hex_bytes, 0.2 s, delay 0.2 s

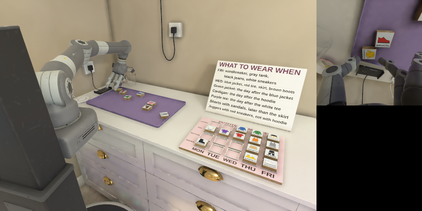R -317 479 1317, -27 96 4, -24 -3 -97, 51, tips 0 -38 176, 30 123 159, 0 36 178, -30 125 157. Base. Camera 533, -2 45 89, 100 4 0

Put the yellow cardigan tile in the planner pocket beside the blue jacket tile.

82D7F587A7F78017E5A95800800800800800800800800800800800800800800800
